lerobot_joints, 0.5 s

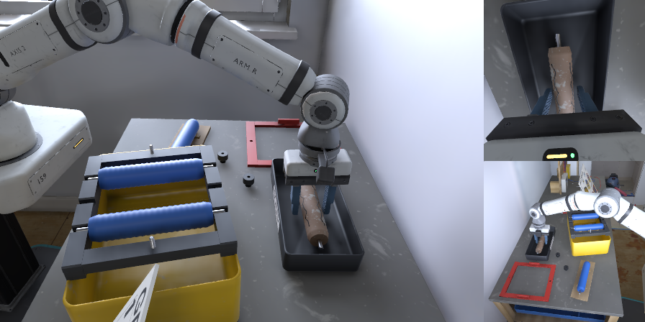R joints 6 58 55 1 65 73, 779 -78 26, 4 1 -100, -98 -17 -4, 50. Torso joints 452. Camera 713 -589 482, -11 81 -58, 99 16 3
{"j1.pos": 6.5, "j2.pos": 58.2, "j3.pos": 55.2, "j4.pos": 0.8, "j5.pos": 64.6, "j6.pos": 73.5, "grip.pos": 45, "t1.pos": 451.6}

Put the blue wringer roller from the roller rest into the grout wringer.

{"j1.pos": 6.4, "j2.pos": 54.8, "j3.pos": 52.6, "j4.pos": 0.8, "j5.pos": 70.5, "j6.pos": 72.8, "grip.pos": 45, "t1.pos": 451.7}
